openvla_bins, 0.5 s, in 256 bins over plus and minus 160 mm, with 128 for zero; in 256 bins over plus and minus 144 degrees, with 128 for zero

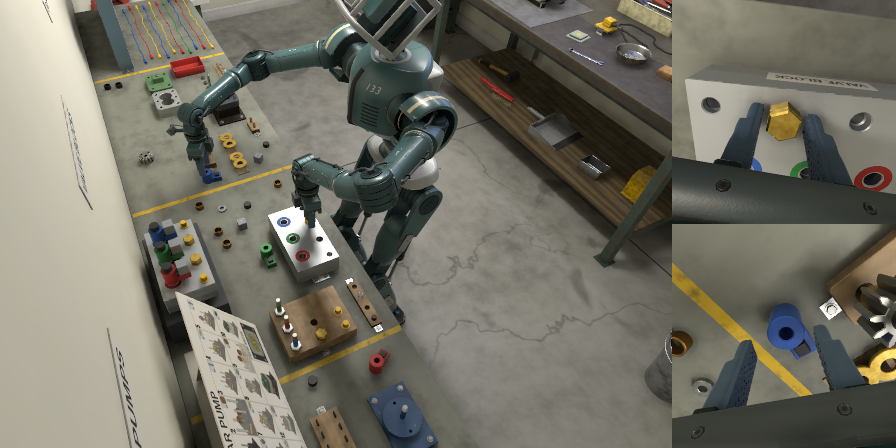R -440 -193 1621, 0 66 75, 3 -75 66, 52. L -80 -15 1461, 0 66 75, 33 71 -62, 37. Base. Camera 1160, 1 -66 -75

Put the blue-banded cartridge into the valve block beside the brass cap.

128 128 128 128 128 128 121 128 128 128 128 93 88 86 128 128 128
